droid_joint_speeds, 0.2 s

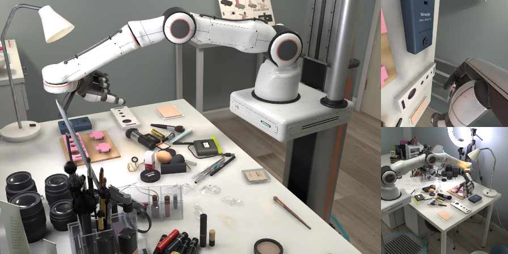R joints 19 71 46 -99 132 2, 530 -352 851, -89 7 -45, -2 -99 -13, 43, tips 22 22 177, 22 112 178, 9 62 106, -14 57 94, -30 55 85. Torso joints 488. Base. Camera 983 1023 1423, -44 -78 -44, -87 49 0

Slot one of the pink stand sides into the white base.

[-0.27, 0.08, -0.23, 0.30, -0.24, 0.77, 0.69, 0.000, 0.000, 0.000, 0.000, 0.000, 0.000, 0.000, 0.000, 0.000, 0.000, 0.000, 0.000, 0.000, 0.000, 0.000, 0.000, 0.000, 0.000, 0.00]
